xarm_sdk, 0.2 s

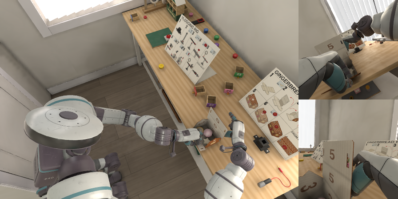R 883 -59 844, 0 68 -73, 74 49 46, 79, tips 22 -9 153, 21 125 154, 9 54 93. L 693 -85 805, 36 -15 -92, -93 -2 -36, 1, tips 21 -43 152, 29 -63 154, 6 -66 152. Base. Camera 392 -378 1915, 11 52 -85, 94 -34 -9
right.set_servo_cartesian([882.6, -59.1, 844.0, 147.9, -30.0, 141.2])
right.set_gripper_position(561)
right.move_thumb(21.7, -9.4, 153.2)
right.move_index(21.1, 124.9, 154.2)
right.move_middle(8.5, 54.3, 92.9)
left.set_servo_cartesian([693.3, -85.2, 804.6, -158.5, -8.4, -92.3])
left.set_gripper_position(8)
left.move_thumb(21.4, -43.1, 151.6)
left.move_index(29.2, -62.9, 153.7)
left.move_middle(5.8, -66.2, 151.8)
base.move(0.0, 0.0, 0.0)

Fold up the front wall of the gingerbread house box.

right.set_servo_cartesian([881.8, -59.6, 844.0, 148.0, -30.0, 141.1])
right.set_gripper_position(564)
right.move_thumb(22.8, -10.0, 153.2)
right.move_index(21.1, 124.7, 154.5)
right.move_middle(8.6, 54.2, 93.6)
left.set_servo_cartesian([695.9, -85.2, 805.6, -158.3, -8.4, -92.1])
left.set_gripper_position(0)
left.move_thumb(22.0, -48.1, 150.1)
left.move_index(29.2, -58.9, 151.7)
left.move_middle(5.8, -65.7, 151.8)
base.move(0.0, 0.2, 0.0)
